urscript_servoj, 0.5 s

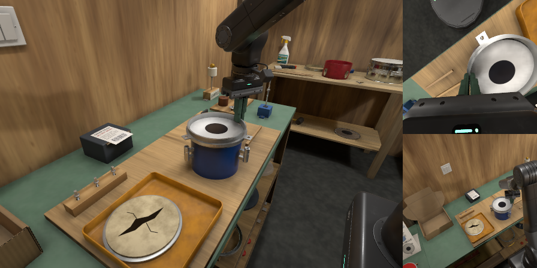R joints 11 34 93 0 53 15, 499 -148 962, 0 0 -100, 43 90 0, 2. Torso joints 482. Base. Camera 269 395 1230, 48 -72 -49, -82 -57 2
servoj([0.1848, 0.6014, 1.6232, 0.0049, 0.9182, 0.2558])
rq_move(249)
set_torso([0.482])
set_base([0.000, 0.000, 0.0000])

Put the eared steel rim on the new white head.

servoj([0.1818, 0.6108, 1.6260, -0.0007, 0.9074, 0.2626])
rq_move(199)
